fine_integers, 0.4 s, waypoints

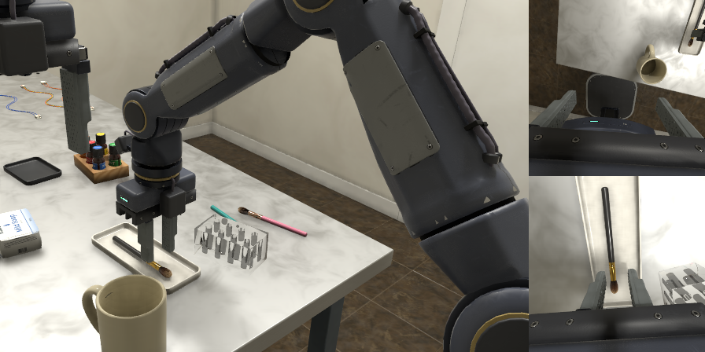R 562 -269 859, 3 0 -100, -5 -100 0, 30. L 446 -19 1123, 0 0 -100, 0 -100 0, 110. Camera 64 159 1294, 53 -74 -43, -79 -61 7
56163,-26871,85914,-31393,839,-417,2961,44577,-1904,112280,-31404,-8,21,11000

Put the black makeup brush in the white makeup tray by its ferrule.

54736,-26761,94460,-31398,837,-441,2961,44547,-1896,112272,-31411,-9,7,11000
